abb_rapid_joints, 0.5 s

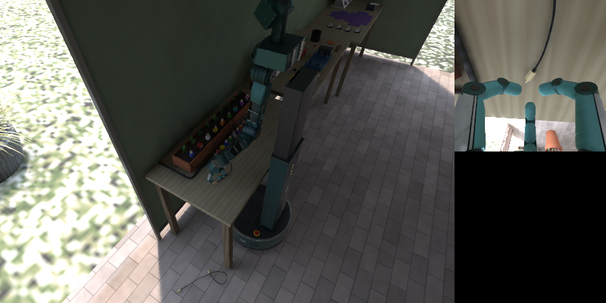R joints -83 5 88 -40 -102 -71, 197 310 880, 6 9 -99, -87 49 -1, 32, tips 0 -25 136, 21 12 136, -21 12 136. Torso joints 832. Base. Camera -396 1081 2154, 37 -57 -73, -85 -53 -1
MoveAbsJ [-82.6,5.0,88.1,-40.1,-102.2,-71.3], vmax, fine, tool0;
g_MoveTo 32.1;
Set_thumb [0.0,-24.6,136.1];
Set_index [20.9,12.1,136.1];
Set_middle [-21.0,12.1,135.9];
Set_torso [832.4];
Set_base [0.0,0.0,0.0];

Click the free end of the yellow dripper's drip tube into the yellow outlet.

MoveAbsJ [-83.1,4.4,82.0,-39.7,-96.7,-67.3], vmax, fine, tool0;
g_MoveTo 33.8;
Set_thumb [0.0,-24.8,136.3];
Set_index [21.8,12.9,136.5];
Set_middle [-21.9,12.9,136.3];
